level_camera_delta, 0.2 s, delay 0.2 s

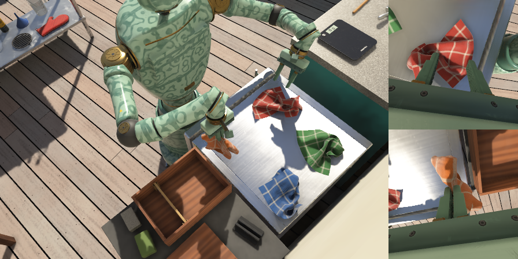R -8 974 502, 5 100 -7, -78 0 -63, 4. L 260 1038 779, -38 84 -38, -74 -3 67, 50. Base. Camera 1177, -9 87 48, 99 10 0

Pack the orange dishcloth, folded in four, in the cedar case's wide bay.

R546527546500500500498 L499506485492511506500
